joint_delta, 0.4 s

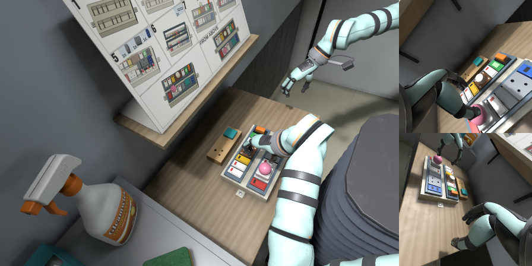R joints 19 64 -35 127 69 -63 27, 373 -206 122, 0 0 -100, 71 71 0, 43, tips 13 11 104, 18 68 105, 4 67 105. L joints 31 31 -55 127 47 -120 109, 369 80 112, 0 -1 -100, -100 1 0, 51, tips 12 -8 104, 17 -71 105, 3 -71 105. Torso joints 290. Base. Camera 269 409 671, 43 -44 -79, -82 -56 -14

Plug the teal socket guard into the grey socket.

R499500500501499500500501t500500500i500499500m500500500 L620427511314514584443499t500500500i500500500m500500500 B500500500
